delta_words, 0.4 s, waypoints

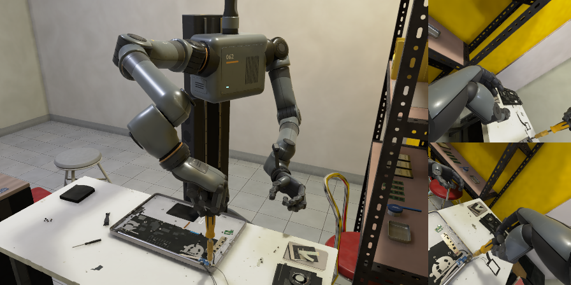R -6 406 596, 5 100 1, 98 -5 -17, 7, tips 17 30 123, 25 62 124, 6 45 63, -14 43 56. L 196 501 794, -56 4 -83, -83 -9 55, 40, tips 16 -18 123, 26 -75 124, 6 -75 124, -13 -40 67. Camera 582, 0 38 92, 100 -1 0

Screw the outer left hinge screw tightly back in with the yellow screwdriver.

R left 4 tipaway 0 close 7t504515496i499485494m500500500r500500500 L right 0 tipnear 1 ccw 1 open 1t500500500i500500500m500501500r500500498
